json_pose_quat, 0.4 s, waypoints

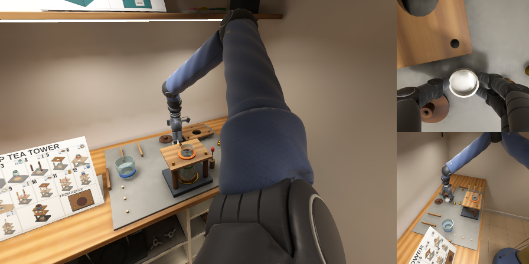R 636 -826 839, 1 0 -100, -64 77 0, 48, tips 0 -36 176, 15 35 178, -15 36 178. Base. Head -62 32. Camera 97 -89 1482, 40 -75 -54, -88 -47 0
{"arm": {"position": [0.636, -0.826, 0.839], "rotation": [0.003, -0.342, 0.940, 0.000], "gripper": 0.048, "thumb": [0.000, -0.036, 0.176], "index": [0.015, 0.035, 0.178], "middle": [-0.015, 0.036, 0.178]}, "base": [0.000, 0.000, 0.000], "head": [-1.083, 0.557]}

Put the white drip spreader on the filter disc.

{"arm": {"position": [0.635, -0.825, 0.857], "gripper": 0.033, "thumb": [0.000, -0.026, 0.174], "index": [0.015, 0.027, 0.176], "middle": [-0.015, 0.028, 0.176]}, "head": [-1.080, 0.558]}
